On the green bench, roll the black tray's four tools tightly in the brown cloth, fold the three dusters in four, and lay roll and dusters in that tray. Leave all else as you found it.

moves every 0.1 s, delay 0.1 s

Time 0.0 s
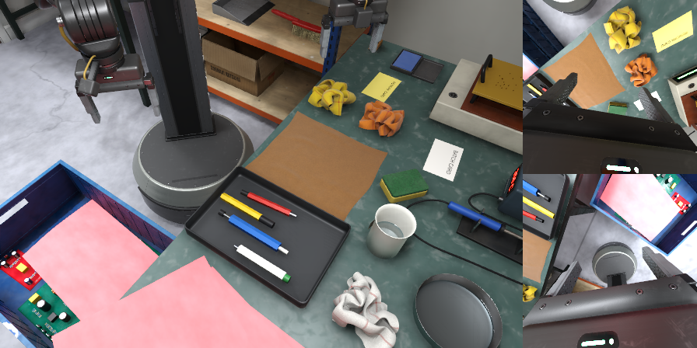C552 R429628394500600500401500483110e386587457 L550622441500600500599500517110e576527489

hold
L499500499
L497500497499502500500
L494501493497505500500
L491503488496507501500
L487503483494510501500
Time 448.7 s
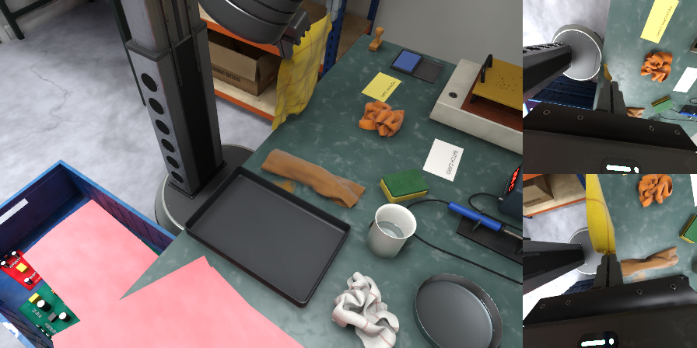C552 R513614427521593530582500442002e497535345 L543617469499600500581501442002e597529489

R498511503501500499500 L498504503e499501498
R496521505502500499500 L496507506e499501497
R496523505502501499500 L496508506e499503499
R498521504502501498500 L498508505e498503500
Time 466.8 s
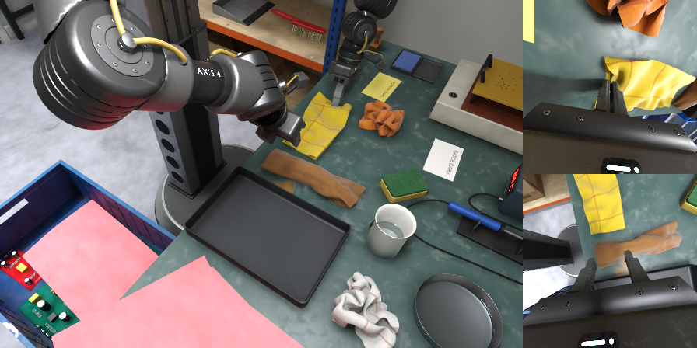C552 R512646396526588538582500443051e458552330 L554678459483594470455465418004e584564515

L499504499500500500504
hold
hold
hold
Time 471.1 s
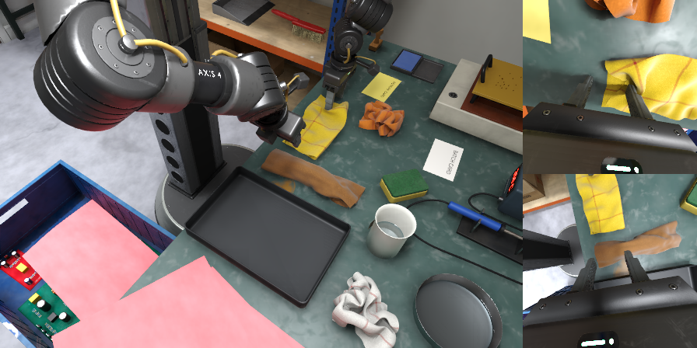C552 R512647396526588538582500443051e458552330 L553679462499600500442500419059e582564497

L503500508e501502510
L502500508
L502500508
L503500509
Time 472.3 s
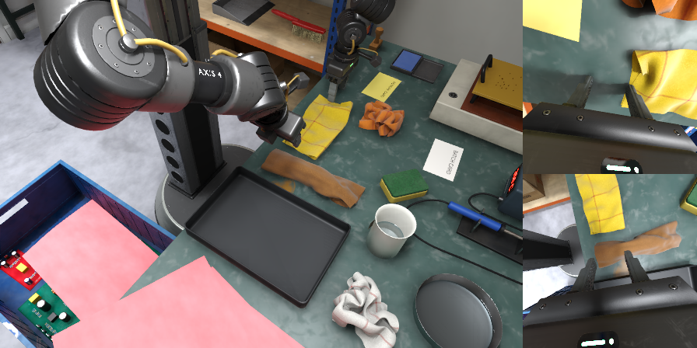C552 R512647396526588538582500443051e458552330 L556679471499600500442499419059e584563506

L501486500
L501487500
L500488499
L500488498
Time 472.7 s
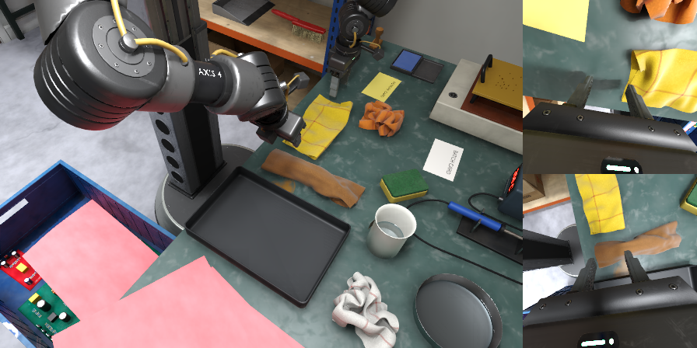C552 R512647396526588538582500443051e458552330 L557673472499600500442499419059e587559508

L500489495
L499489493
L498490491
L498490489
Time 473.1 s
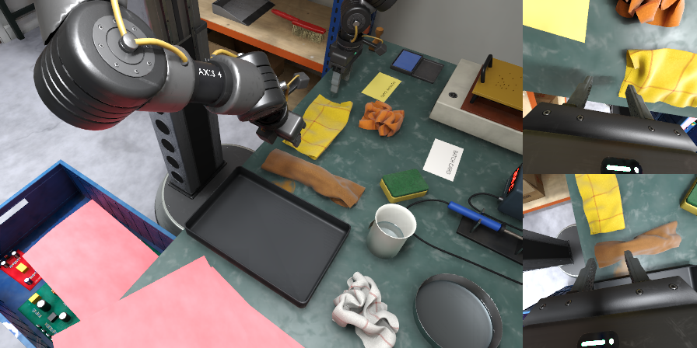C552 R512647396526588538582500443051e458552330 L557669470499600500442499419059e588557507

L498491487
L498492487
L498495492
hold
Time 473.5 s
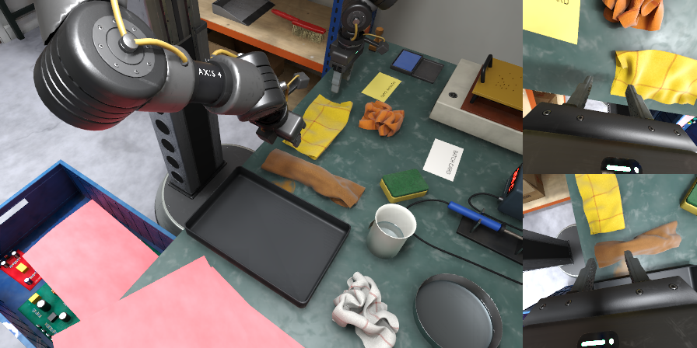C552 R512647396526588538582500443051e458552330 L556664464499600500442499419059e588556502

hold
hold
hold
hold
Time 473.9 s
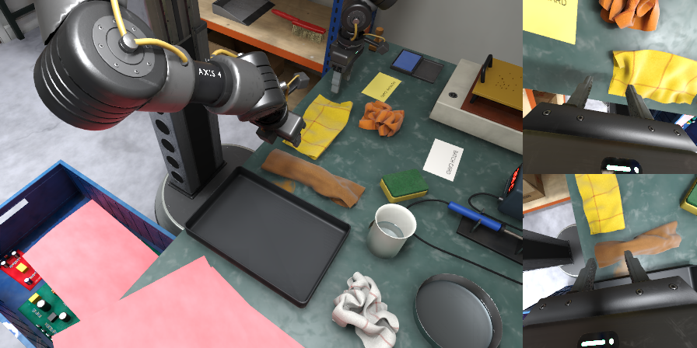C552 R512647396526588538582500443051e458552330 L556664464499600500442499419059e588556502

L496505495499499500500
L492511491498499501500
L490513491498499502500
L491512492497498502497
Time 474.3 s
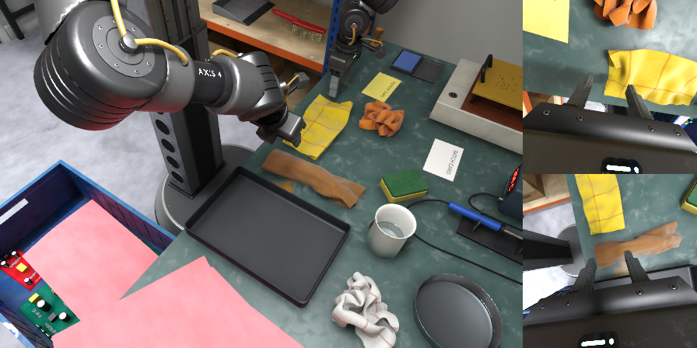C552 R512647396526588538582500443051e458552330 L553668461498600498443497418059e586559501

L494511494497498501500
L496511496497499501500
L498510498498499501500
L499510500
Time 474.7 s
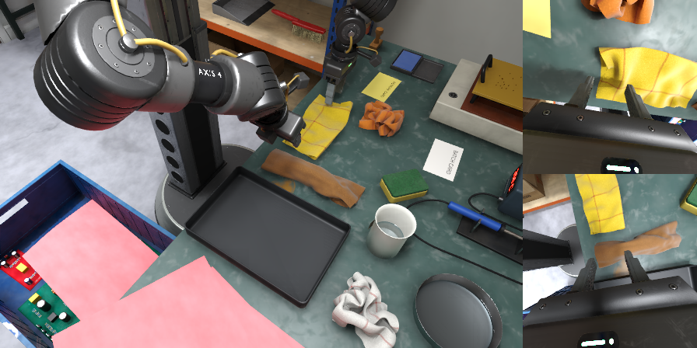C552 R512647396526588538582500443051e458552330 L551673459496600494445493417056e584562501

L499510500e497503495
L500509500e497503495
L500508499
L499508500
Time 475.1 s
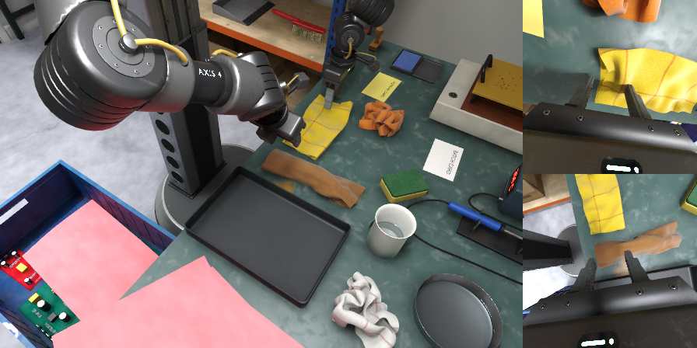C552 R512647396526588538582500443051e458552330 L551677459496600494445493417056e582564500

L500508500
L500507500
hold
L500502500500500500496
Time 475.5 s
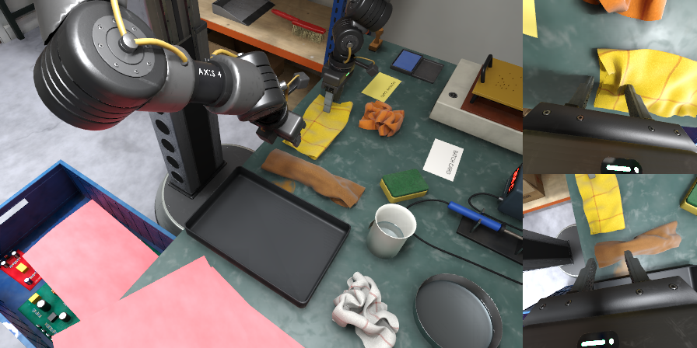C552 R512647396526588538582500443051e458552330 L551679459496600494445493417056e581565499

hold
L499502498499500501493
L498502497498500501494
L496501495498500501493
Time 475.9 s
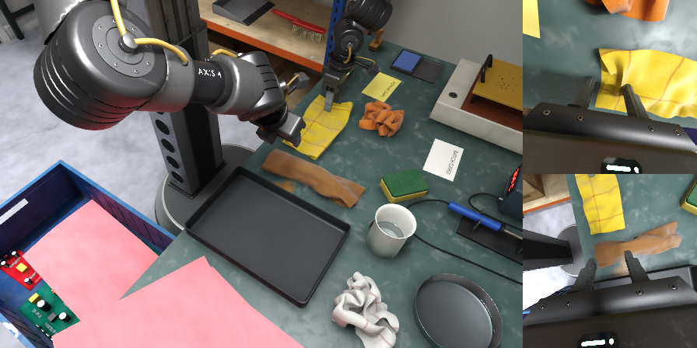C552 R512647396526588538582500443051e458552330 L551679460496600495445494417050e581565499

L495501493498500502500
L496501494498500502495
hold
L498502498498500501495
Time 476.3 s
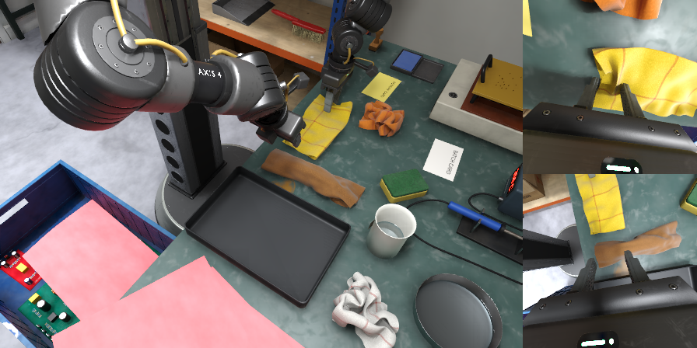C552 R512647396526588538582500443051e458552330 L550679458495600494445492417041e581566499

L498502497
L496502495497500502495
L496502494
L497502495497500502495
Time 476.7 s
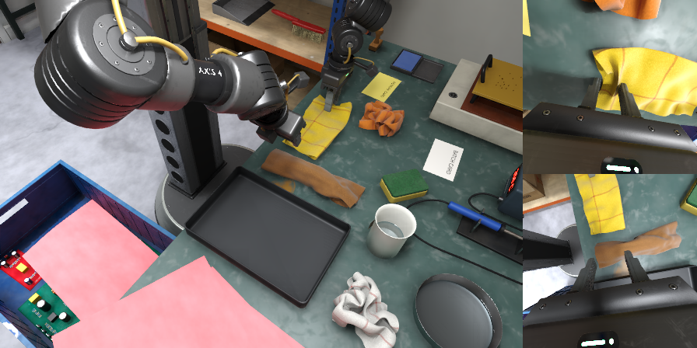C552 R512647396526588538582500443051e458552330 L550679458495600492445491417033e581566500

L496502494497500503500
L497502497497500502495
L497502496
L498502497499500501494
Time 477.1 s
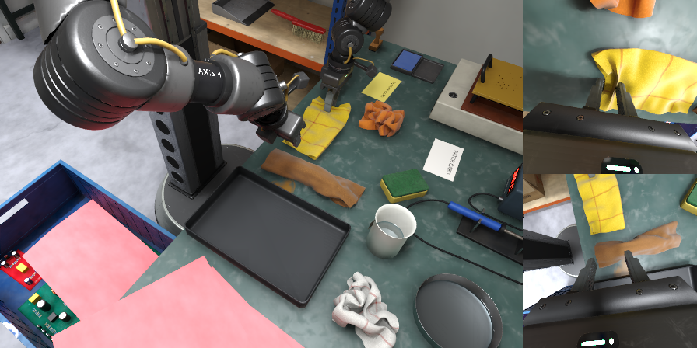C552 R512647396526588538582500443051e458552330 L549679457493599489446487417025e581566501

L497503496
L497502496499500501494
L496503495
L498503496499500501495
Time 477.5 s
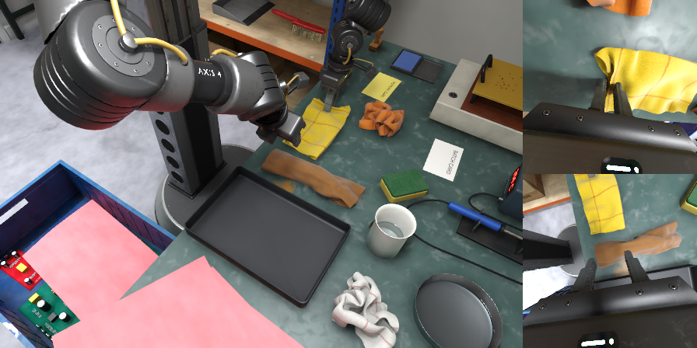C552 R512647396526588538582500443051e458552330 L548679456493599489446487417015e581566500

L498503496
L498503496
L498503496499501500496
L498503496499501500496
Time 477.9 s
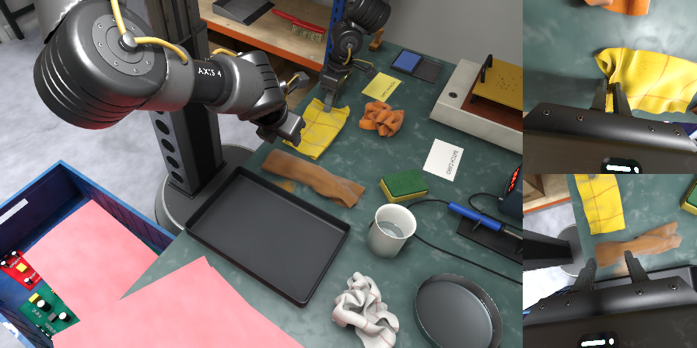C552 R512646396526588538582500443051e458552330 L548679455493599489445487417012e580566499

L498503498500500501504
hold
hold
hold
hold
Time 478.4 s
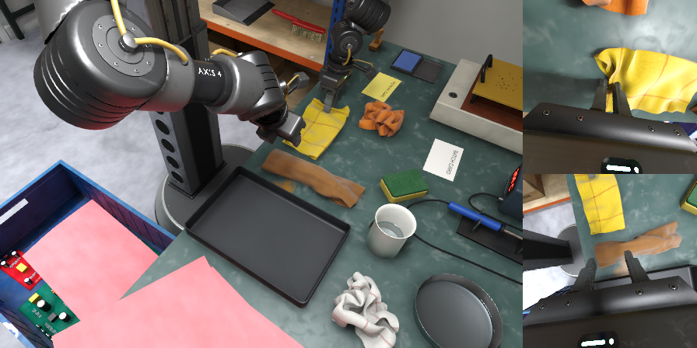C552 R512647396526588538582500443051e458552330 L548679455492599489445487417012e580566499

hold
L498500497499500501492
L498497497
L498497498
L500497500
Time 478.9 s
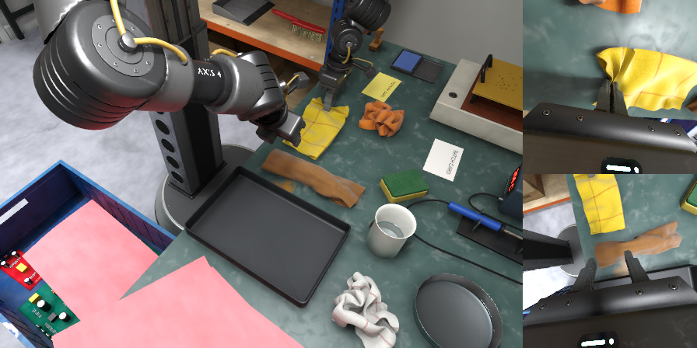C552 R512647396527588538582500443051e458552330 L547678454492599488445485418003e581566500

L501494500
L500492499501500500497
L499491498
L497490496502501499500
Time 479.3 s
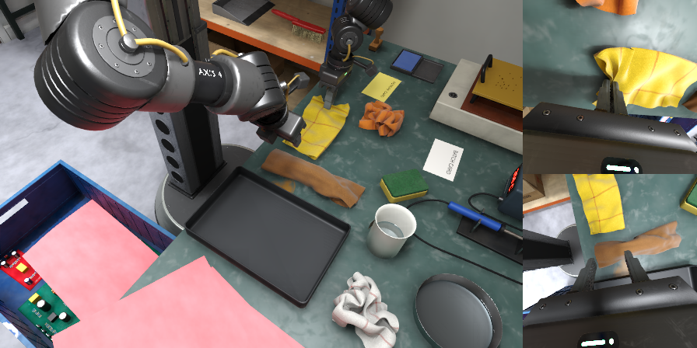C552 R512646396526588538582500443051e458552330 L547675453492599489445486417003e582565499

L496489494502501498500
L496489492502501498500
L495489491502501499500
L494490491502502499500
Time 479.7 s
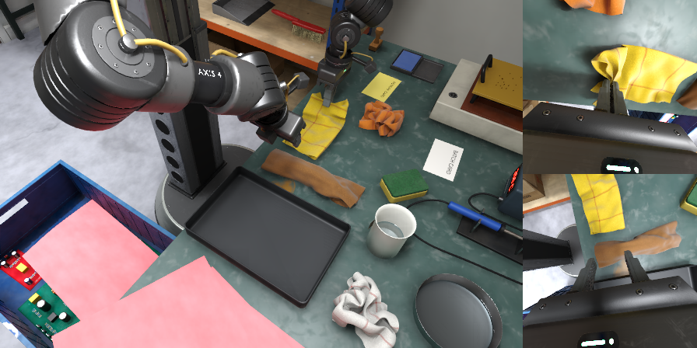C552 R512647396526588538582500443051e458552330 L545670450494599492444490418003e582563494

L494491490502502498500
L494492490502501498500
L495493491502500499500
L495495492502500499500
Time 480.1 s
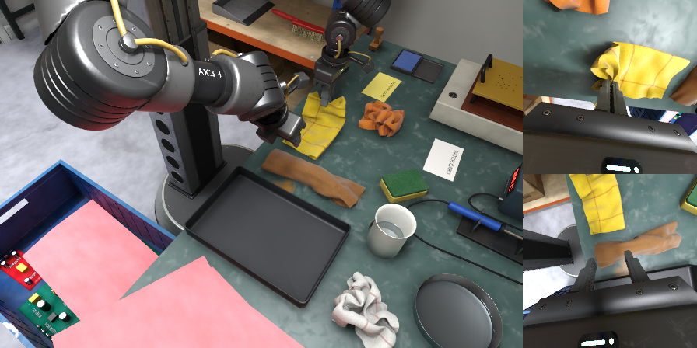C552 R512647396526588538582500443051e458552330 L543667447496600494442493419003e581562490

L495495492502500499500
L494495491502500498500
L495496491502500498500
L494497491502501499500
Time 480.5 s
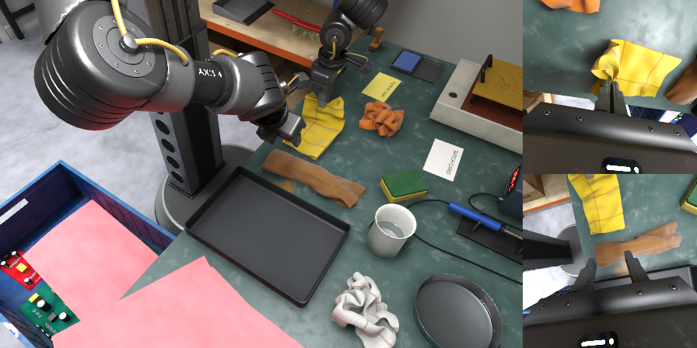C552 R512647396526588538582500443051e458552330 L540664443498600498442497418003e578561482

L494498491502501499500
L495499492502500498500
L494500491503500498500
L494501491503500498500
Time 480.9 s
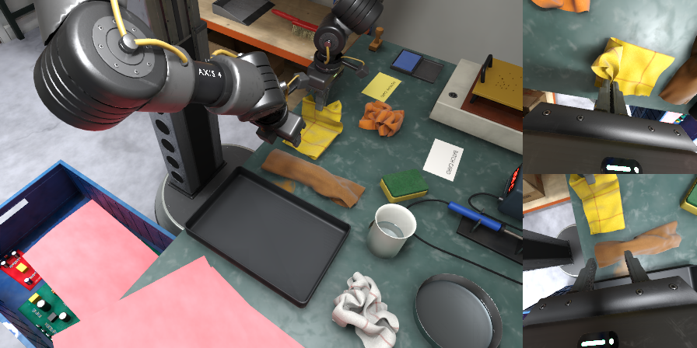C552 R512647396526588538582500443051e458552330 L538664439500600500442500419003e575562478

L494504491503500498500
L494506490502500498500
L494507490502500498500
L494507491502500498500
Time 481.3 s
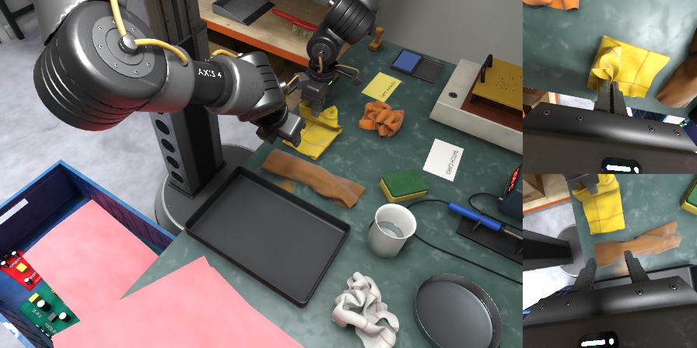C552 R512647396526588538582500443051e458552330 L535666434503600504442505419003e568563470

L496504494
L499501498501500500500
hold
hold
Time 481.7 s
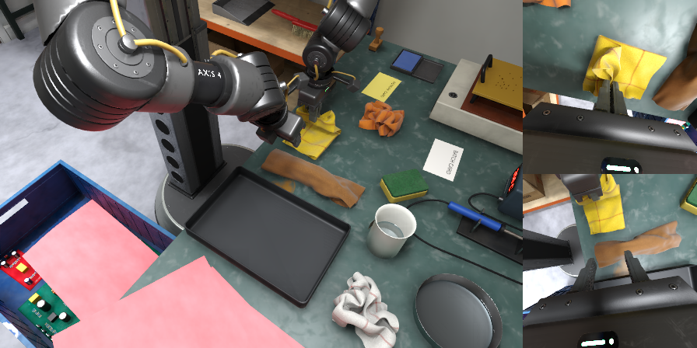C552 R512647396526588538582500443051e458552330 L534667433504600506442507419003e566564467

hold
hold
hold
R501499498501501499500 L497503496501500499500
R503498497 L495506493
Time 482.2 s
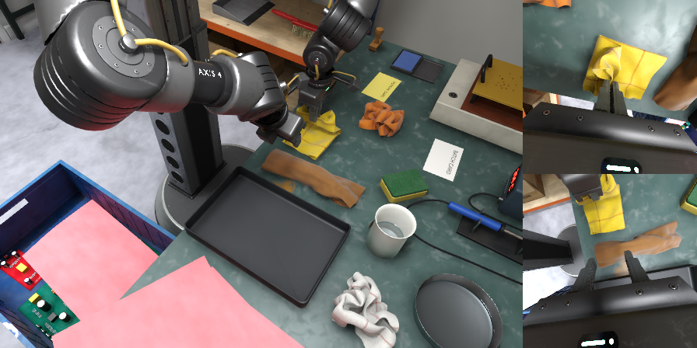C552 R512647396527588539582500443051e457552330 L534667433504600506442507419003e565564467

R503498496501500499500 L493508491502500499500
R504498495502500499500 L494507491502500498500
R505498494502500498500 L495506492502500498500
R505497494502500498500 L496505493502500498500
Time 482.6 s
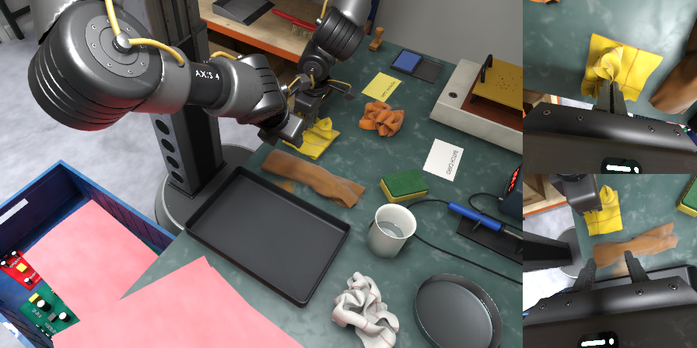C552 R514646394528587541582500442051e456551329 L532670429506599509442511419003e558566462

R505497493502500498500 L496506494
R506497493503500498503 L496505494502500499500
R506497493503500498500 L497505495502500499500
R506496492503500498500 L497505495502500498500
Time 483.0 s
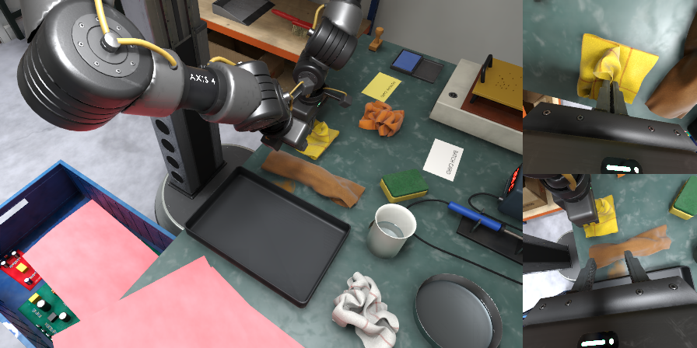C552 R516644391531584544582500442054e454550328 L530673426507599512443514419003e552567458

R506496492 L497505496
R506496492503500499500 L497504496502500499510
R507497492503500498500e500496498 L498502496501500499507
R507497492503500498500e500496498 L497500496500500499517
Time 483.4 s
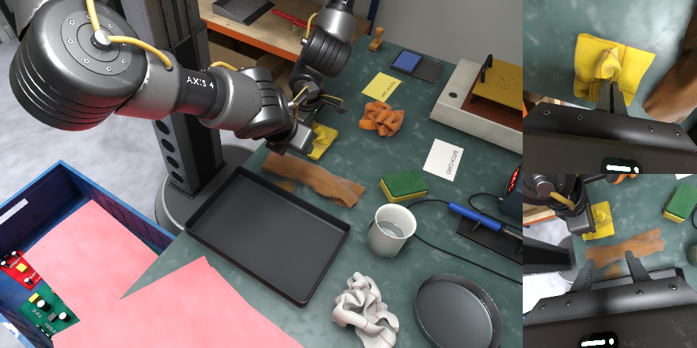C552 R519643388533582547582500442054e454548327 L529675425509599514443517420010e546568455

R507496492503500498500e499497498 L497500496
R507496492503500498503e498497498 L497500496500500500518
R506496492503500498500 L497500495499500501500
R506497492503500498500 L496500494497500502526
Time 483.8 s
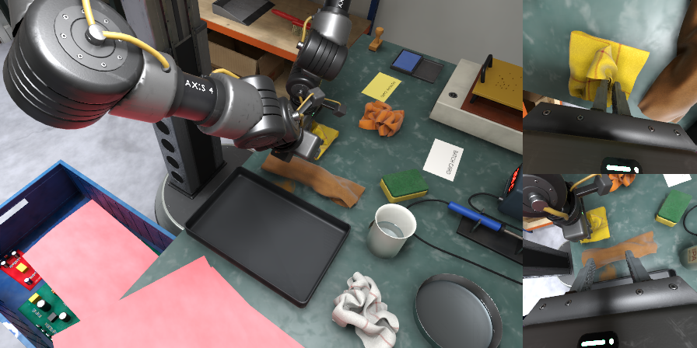C552 R522641384535579551582500442057e453547327 L528675423510599514443517420010e545568454

R507497492502500498500 L495500494496500503500
R507497493502500498500 L495500493496500503500
R507496493503500498500 L494499492496500503500
R505496493503500498500 L494498491496500502500
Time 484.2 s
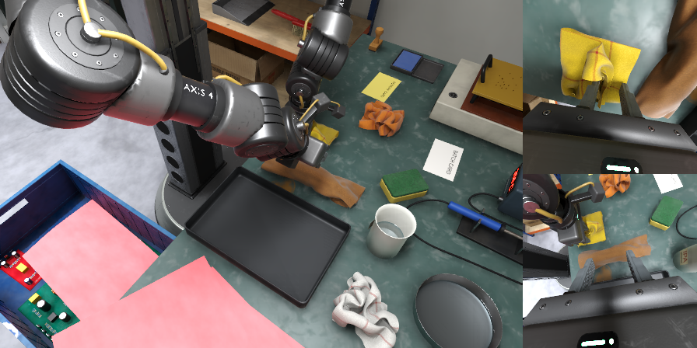C552 R524640381537576553582500442057e453547326 L526675420506599510443511419036e546568455

R505497493502500498500 L495497492497500502500
R505497494502500498503 L495495493497500502500
R505497494502500499500 L497491495497500502503e509493499
R504498495502500499500 L499486497497500502504e514491501
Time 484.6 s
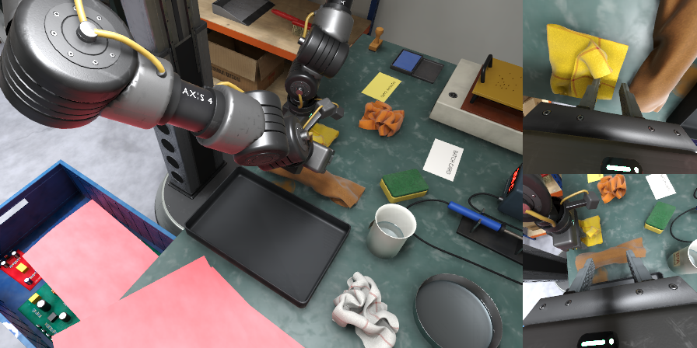C552 R527639378539573556582500443057e453547326 L523674417503600505442506419036e547567455

R504498496 L499481499497500502500
R503499496501500499500 L500480500498500502500
L501482501499500501500
L502485502499500501505
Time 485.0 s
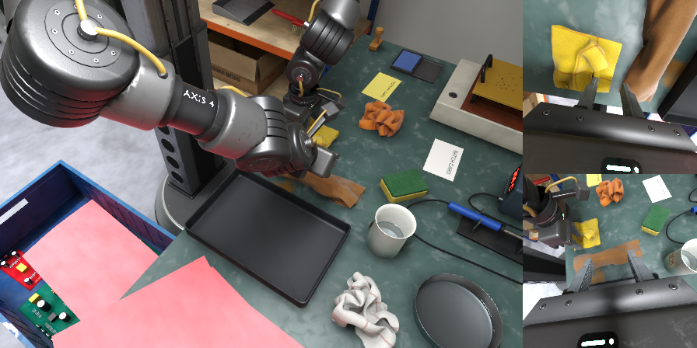C552 R528638376541571558582500443060e453546326 L523665416500600500442500418040e556563457

L505486504
L507487506
L510488509
L511489511501500500505
